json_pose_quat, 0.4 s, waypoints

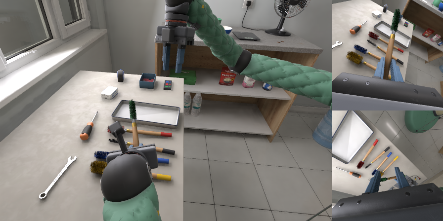R 763 -244 340, -1 24 -97, -88 46 13, 40. L 819 -31 173, 23 -80 -55, -93 -35 13, 17. Camera 680 308 577, 14 -79 -59, -98 -20 4
{"right": {"position": [0.763, -0.244, 0.340], "rotation": [0.056, -0.508, 0.853, 0.108], "gripper": 0.040}, "left": {"position": [0.819, -0.031, 0.173], "rotation": [0.314, 0.740, -0.476, 0.357], "gripper": 0.017}}

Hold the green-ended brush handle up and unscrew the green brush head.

{"right": {"position": [0.818, -0.171, 0.323], "rotation": [-0.083, -0.502, 0.840, 0.188]}, "left": {"position": [0.821, -0.034, 0.191], "rotation": [0.391, 0.604, -0.599, 0.352], "gripper": 0.000}}
